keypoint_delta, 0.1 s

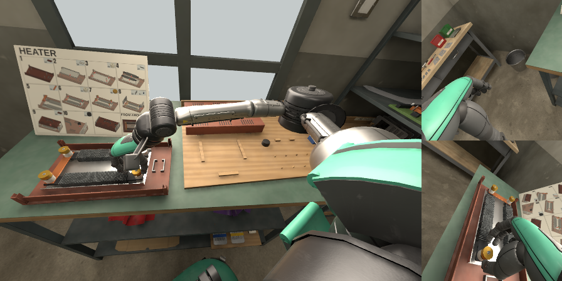R -187 384 252, 0 100 0, -99 0 14, 34, tips 13 21 125, 24 70 125, 6 70 125, -10 40 66, -21 39 59. L -524 279 -77, 0 100 -1, 92 -1 -40, 96, tips 15 12 123, 21 -106 124, 4 -106 125, -13 -107 122, -28 -104 102. Base. Head -35 37. Camera 445, 7 70 71, 100 -9 0

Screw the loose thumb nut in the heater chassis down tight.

R500500500497501500506501499t502502500i500501500r500501500l500500501 L500500501 B500500500
